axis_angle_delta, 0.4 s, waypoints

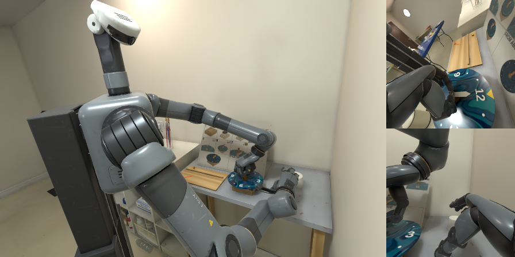R 625 1 78, 29 75 -60, 79 16 59, 96, tips 17 -13 122, 29 104 124, 6 107 125, -18 107 121. L 517 110 70, 1 -1 -100, 95 -32 1, 1, tips 17 -32 108, 25 -56 109, 6 -44 64, -14 -43 56. Base. Camera 105 -595 592, 24 92 -30, 95 -28 -11

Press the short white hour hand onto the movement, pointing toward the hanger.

right position: 0.1 0.0 -0.1; rotation: 0.74 0.53 0.42 0.1; thumb: 0.0 0.0 0.0; index: 0.0 0.2 0.0; middle: 0.0 0.0 0.0; ring: 0.0 0.0 0.0
left position: 0.0 0.0 -1.1; rotation: 0.10 0.72 -0.68 0.7; gripper: 0.0; thumb: 0.3 -1.3 -0.6; index: -0.1 1.2 -0.7; middle: 0.0 0.0 0.0; ring: 0.0 0.0 0.0
base: 0.0 0.0 0.0
